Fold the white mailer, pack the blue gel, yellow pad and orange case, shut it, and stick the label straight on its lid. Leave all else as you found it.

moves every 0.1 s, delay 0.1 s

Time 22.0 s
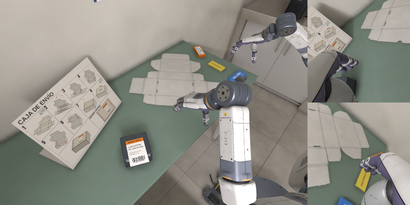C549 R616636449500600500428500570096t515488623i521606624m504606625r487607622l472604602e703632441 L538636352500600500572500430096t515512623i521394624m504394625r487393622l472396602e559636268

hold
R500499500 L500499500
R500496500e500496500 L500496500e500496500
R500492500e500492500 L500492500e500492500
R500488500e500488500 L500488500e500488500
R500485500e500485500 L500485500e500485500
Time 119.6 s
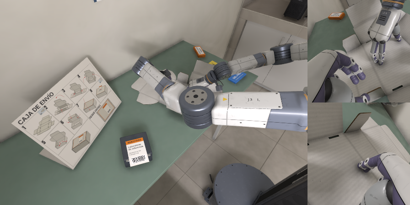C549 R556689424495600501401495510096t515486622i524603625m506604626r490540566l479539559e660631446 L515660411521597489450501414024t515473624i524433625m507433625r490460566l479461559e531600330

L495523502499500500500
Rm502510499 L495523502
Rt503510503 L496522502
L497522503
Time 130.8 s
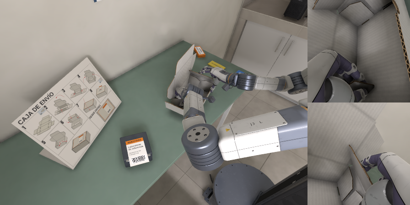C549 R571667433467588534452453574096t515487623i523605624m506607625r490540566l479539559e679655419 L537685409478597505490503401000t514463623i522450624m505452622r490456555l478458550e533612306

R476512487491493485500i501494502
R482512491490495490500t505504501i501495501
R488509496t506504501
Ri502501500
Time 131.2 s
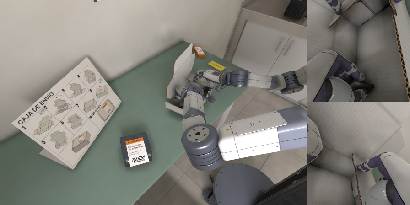C549 R566669427480595524440469573096t516488623i522598627m506607625r490540566l479539559e668653417 L537685409478597505490503401000t514463623i522450624m505452622r490456555l478458550e533612306

Ri502503499
Ri503504498
Rt503503501i502505498
Ri502506498
Rt502503501i502507497
Rt502503501i502507497
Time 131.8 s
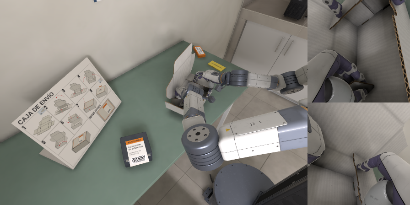C549 R565669427480595523439470573096t517488623i524600626m506607625r490540566l479539559e668653417 L537685409478597505490503401000t514463623i522450624m505452622r490456555l478458550e533612306

R495504502499500499500t501503501i501507497
Ri501507497
Ri500507497
hold
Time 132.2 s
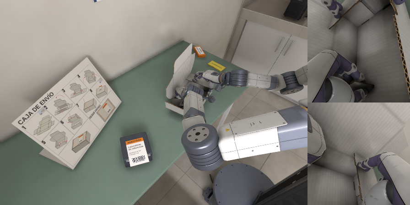C549 R565669427481595523439470574096t516488623i525604625m506607625r490540566l479539559e667653417 L537685409478597505490503401000t514463623i522450624m505452622r490456555l478458550e533612306

R495504503t502503501
Ri500503499
Ri499501500
Ri499500500
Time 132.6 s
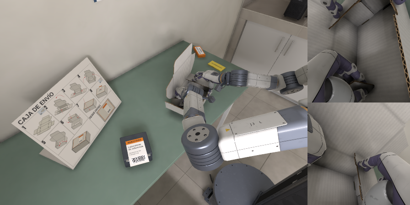C549 R565670427481595523439470574096t516488623i524607624m506607625r490540566l479539559e667653417 L537685409478597505490503401000t514463623i522450624m505452622r490456555l478458550e533612306

R495504503499500499500
R492508504493496493500t502503500e493495508
R489513505485492486500e484490512
R489517505484493482500t502503500i500499500
R492519503488498483500
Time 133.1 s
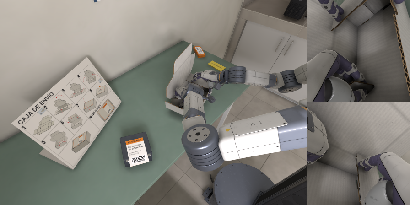C549 R564671426487598514434481573096t516488622i523607624m506608625r490540566l479539559e665651419 L537684409478597505490503401000t514463623i522450624m505452622r490456555l478458550e533612306

R497520502494504483500t503503500m500497500
R501522503498509484500t503503501m500497501e480492498
R505523504502512484500m500496501e481490503
R508523505504513486500e484489506
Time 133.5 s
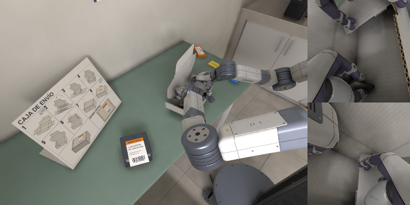C549 R565676426508600505434502575096t517490622i523606624m507608625r490540566l479539559e656648418 L537684409478597505490503401000t514463623i522450624m505452622r490456555l478458550e533612306

R508519507504512489500m499497501e489491506
R507514510503511492500e493493506
R506510512502508495500m497498501e497496505
R505507515501506496500
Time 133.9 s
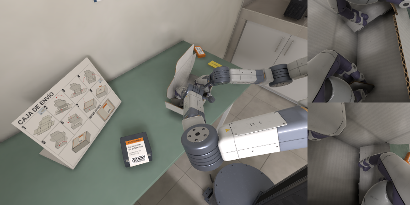C549 R569681426522597508446506584096t517489622i523606624m510606625r490540566l479539559e651644420 L537684409478597505490503401000t514463623i522450624m505452622r490456555l478458550e533612306

R505505518500504499500m495499501
R504502520499504502500
R503500521498503504500t499503500m493502500
R501497519497503505500m492505499
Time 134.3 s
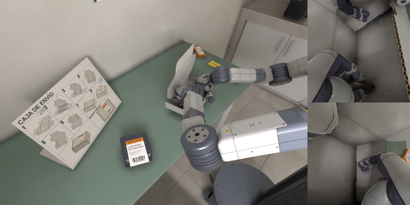C549 R570680429522597508448505585096t519490623i524605624m512601626r490540566l479539559e653644422 L537684408478597505490503401000t514463623i522450623m505452622r490456555l478458550e533612306

R500498517497503504500m491508499
Rm490511499
Rt498498501m490513499
R501505510t498497501m489514498
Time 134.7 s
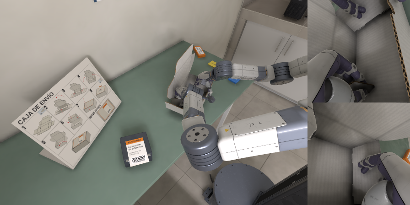C549 R570678431515599503448505585094t517492623i524605624m511598626r490540566l479539559e655645424 L537684409478597505490503401000t514463623i522450623m505452622r490456555l478458550e533612306

Rm489515497
Rt499499500m488516497
Rm487516497
Rm486515497
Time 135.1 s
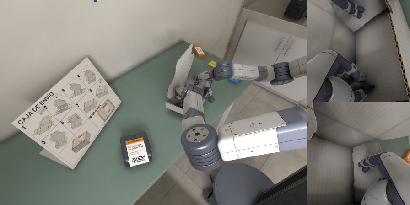C549 R570678431515599503447505585096t515488623i524606624m509602625r490540566l479539559e656645424 L537684409478597505490503401000t514463623i522451623m505452622r490456555l478458550e533612306

Rm486515497
R506503512500495499500t500511502i500483502m496492500
R514500514498480500500t500511501m498490499
R520499517496465501500t500513500i500487500m499489499
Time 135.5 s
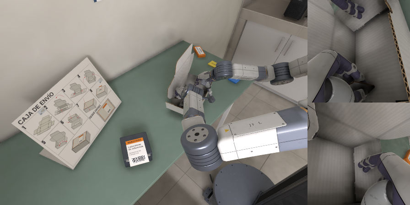C549 R570678431515599503445505583095t515491624i523601625m507602626r490540566l479539559e656645425 L537684409478597505490503401000t514463623i522451623m505452622r490456555l478458550e533612306

R519500519493455501500t500510499i500490499m499488500e551491542
R514501523492451500500t500512500i500490500m498487501
R508501526492447497500t500514500i500488500m498488500
R503502527493447495500t500513500i500488500m497488500
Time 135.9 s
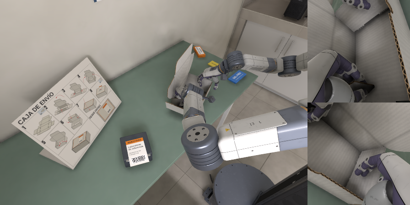C549 R577676436511599504409508541064t515507624i523582625m509590625r490540566l479539559e673642439 L537684409478597505490503401000t514463623i522451623m505452622r490456555l478458550e533612306

R498503527494448494500t500510500i500489500m497488500
R494503526497449493500t500509500i500495500m497488500
R491503525500451493500t500507500i500496500m497491500
R488503522503454493500t500503499i500498499m497496498r500500499
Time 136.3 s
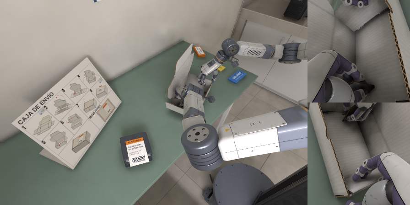C549 R577675443514599505405515471040t515521624i523569625m509584626r490540566l479539559e672631451 L537684409477597505490503401000t514463623i522451623m505452622r490456555l478458550e533612306

R488504518504458493500t500500499m498497498r500500498l500500499
R489505513505469493500l500500498
R491505508505484494500r500501498
R493507504505495495500
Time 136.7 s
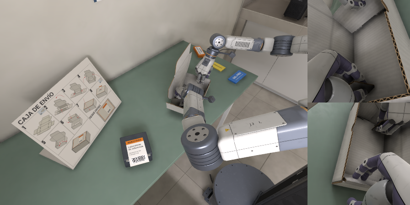C549 R574675448516597517433523429038t515524623i525573625m506582625r490540565l479539559e658622451 L537684409477597505490503401000t514463623i522450623m505452622r490456555l478458550e533612306

R494508503505500496500
R494508502505501496500
R494508501505501496500
R493508501504501496500
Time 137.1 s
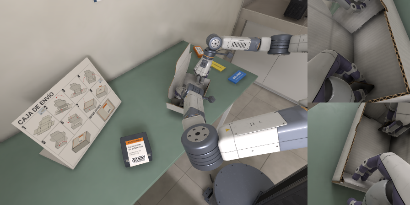C549 R572675448520595525441532426036t515524623i524570625m506581625r490541563l478539557e654621450 L537684409477597505490503401000t514463623i522451623m505452622r490456555l478458550e533612306

R493508501504500496500
R493508500504500496500t500502500i499496500m500497500
R494508500504500496500
R494508500504500496500t500503500i500497500m500497500
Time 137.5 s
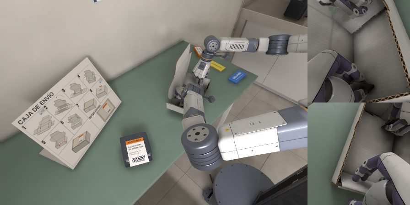C549 R571676446524592530442539428034t515524623i524567624m506580625r490541563l478539557e651620449 L537684409477597505490503401000t514463623i522450623m505452622r490456555l478458550e533612306

R493508499504500495500i500497500
R493508499504500495500t500503500i500497500m500498500
R493508499504500496500i500497500m500498500
R494508499505500496500t500503500m500497500
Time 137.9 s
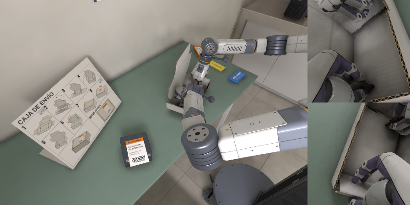C549 R570677445528589535444545430029t515527623i523564624m506577625r490541563l478539557e647619446 L537684409477597505490503401000t514463623i522450623m505452622r490456555l478458550e533612306

R496508500506500495500t500505499i500498500
R497507501508500493500t501508498i500498500m500497500r500500499l500501499
R498505502510500491500t501510498i499497500
R498503503511500490500t502511498m500498500
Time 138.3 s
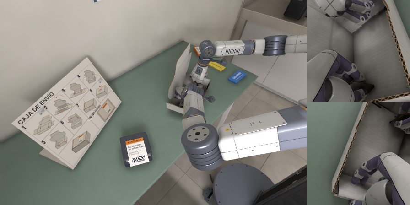C549 R570678445532585541446552434028t515525624i524562625m506574624r490541563l478539557e643618444 L537684409477597505490503401000t514463623i522450623m505452622r490456555l478458550e533612306

R499502503511500490500t502512498i499494499m500498500r500500499l501500499
R499502504509500491500t502513497m500497499
Rt502514497i499491498m500495499r500500498l500500499
R499503504t502515496i499489497l500500499
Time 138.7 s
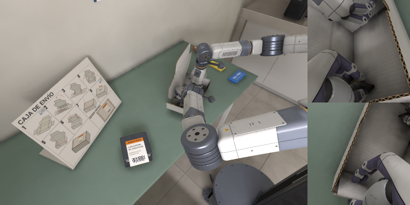C549 R570678445540576552452566441030t514525624i523566626m506575625r490541562l479540556e638616441 L537684409477597505490503401000t514463623i522450623m505452622r490456555l478458550e533612306

Rt502516495m500493498r499501498l500501498
Rt502517495i499488496m500492498r499501498
R499504504500500499500t502518495i499487496r500501498l500501498
R502507504489500508500t502518495m500491498r500501498
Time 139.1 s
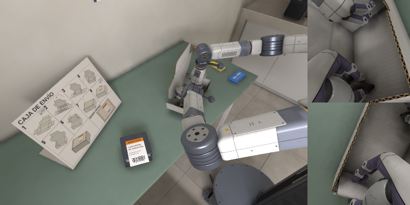C549 R570677445542574553454568443030t515526624i524567626m506576625r490542560l478541554e638616441 L537684409477597505490503401000t514463623i522450623m505452622r490456554l478458550e533612306

R504509506480500516500t502519494i498487496
R504508507486501511500t503521494i498487496m500492498
R502507506500501499500i498487496m500493498r500500499l500500499
R500505504510500490500t504514496i498486496
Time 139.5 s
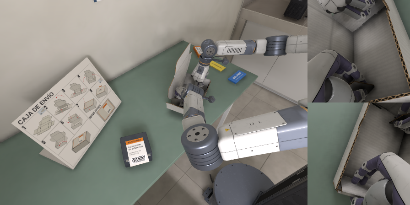C549 R571678446529588538445548432018t513534622i523563625m506570624r490543558l478541553e647620446 L537684409477597505490502401000t514463623i522450623m505452622r490456555l478458550e533612306

R501504505513500488500t504511497i499489497m499494499r500501499
R502502506512500488500t503508498i499490497m499497499r500501499
R503502507512501489500t503505499i499492498m499498500l500501499
R503502508512501489500t502504499i499492498m500498500
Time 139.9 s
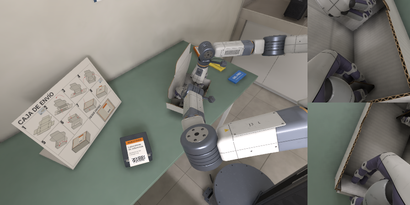C549 R572678446538579548450561438021t514532623i524565626m506572624r490543557l478541552e642618444 L537684409477597505490503401000t514463623i522451623m505452622r490456555l478458550e533612306

R503502509511501490500t502504499m500497500
Rt501502500i499491498m500497501l501499500
R504504510504501495500r500499502l501499502
Rt501503499m500495500r500499503
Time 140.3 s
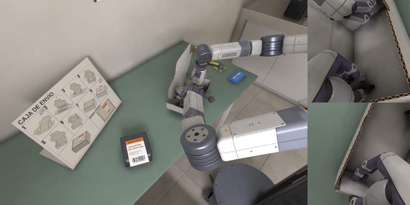C549 R572677446544570557456572446028t514530624i524569627m506577624r490543556l478542551e638616441 L537684409477597505490503401000t514463623i522451623m505452622r490456555l478458550e533612306

Rr500499503l501499503
hold
R504507509498501500500r500499501
R503508507490500506500r500499501l500500501
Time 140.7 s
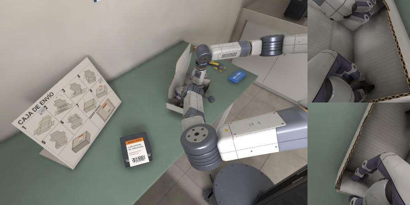C549 R572676446544569557456572446029t514530623i524569627m506578625r490542560l479540554e637616441 L537684409477597505490503401000t514463623i522451623m505452622r490456555l478458550e533612306

R503510505483500512500r500499501
R502511503480500515500r500500501l500500501e534513518
R501509503486501511500
R500506504498501501500i500496499
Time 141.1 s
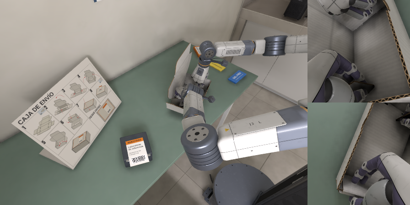C549 R573678445533584543447554434022t515531623i523563625m506573624r490541561l478540555e646619446 L537684409477597505490502401000t514463623i522450623m505452622r490456555l478458550e533612306

R499504504507500493500t501502500i500498500
R499503504511500489500
R500502505512500489500
R501502506511500489500t500501500i500495499r500500499l500500499
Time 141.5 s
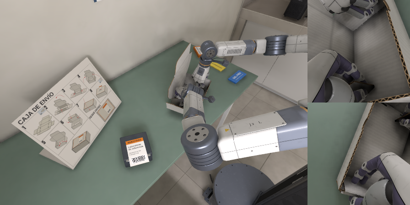C549 R573679445534583543447555435022t515531623i523563626m506572624r490541561l478540555e645618446 L537684409478597505490503401000t514463623i522451623m505452622r490456555l478458550e533612306

R501502507510500490500
R501502508510500491500t500501500r500501498l500500498
R502502508508500493500t501501500m500497500
hold
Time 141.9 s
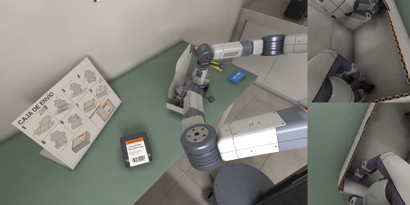C549 R573677445543571555455570445027t515530624i524568627m506577625r490541560l478540554e639616442 L537684409477597505490503401000t514463623i522451623m505452622r490456555l478458550e533612306

R503504509502501496500t501503499i499490497m500495499r499500499l501501499
R502504509
R502504509
Rl500500501
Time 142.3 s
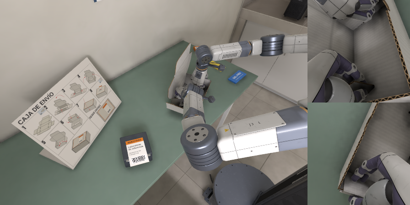C549 R573677445545568557457573447028t515530624i525569627m506578625r490542559l479541553e638616441 L537684409477597505490503401000t514463623i522451623m505452622r490456555l478458550e533612306

R502504509500500499500r500500501l500499502
R501504507490500507500r500499502
R501504507479501517500r500499502l501499502
R503503508472501522500
